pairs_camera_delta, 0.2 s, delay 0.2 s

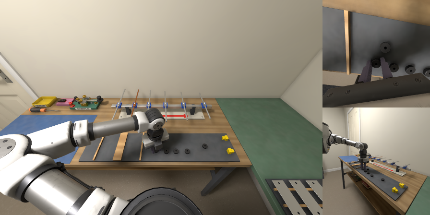R -25 210 583, 0 75 67, 93 -25 28, 25. Base. Head 0 42. Camera 1368, 0 -74 -67

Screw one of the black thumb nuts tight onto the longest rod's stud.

position x=+0 y=-9 z=-8 rotation rx=+0.1 ry=+0.0 rz=+0.0 grip=-11
